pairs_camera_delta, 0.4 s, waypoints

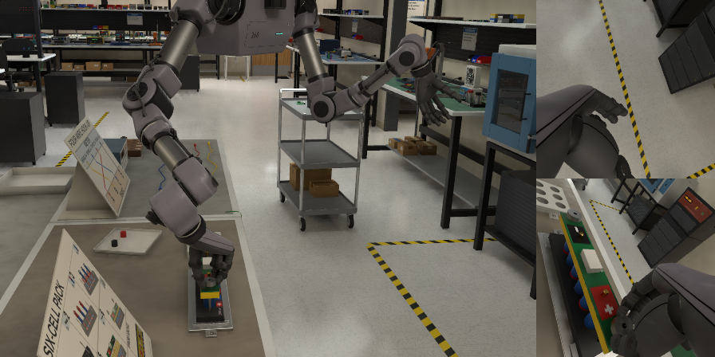R -128 218 1237, -2 96 27, 69 -18 70, 20, tips 15 30 124, 22 64 125, 5 64 125, -12 43 55, -28 41 51. L 558 -215 1749, 64 71 -30, 4 -42 -91, 96, tips 15 12 123, 26 -105 124, 5 -106 125, -16 -106 122, -40 -102 103. Base. Camera 672, 2 -96 -29

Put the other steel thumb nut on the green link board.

R: position x=+1 y=+1 z=+0 rotation rx=-0.8 ry=+44.8 rz=+12.7 grip=-15 thumb thumb_x=+1 thumb_y=+14 thumb_z=-4 index index_x=+0 index_y=-8 index_z=-2 middle middle_x=+0 middle_y=-8 middle_z=-3 ring ring_x=+0 ring_y=+0 ring_z=+0 little little_x=+0 little_y=+0 little_z=+0 | L: position x=+0 y=+0 z=+0 rotation rx=+0.1 ry=-0.1 rz=-0.1 thumb thumb_x=+0 thumb_y=+0 thumb_z=+0 | base forward=+0 left=+0 turn_left=+0.0
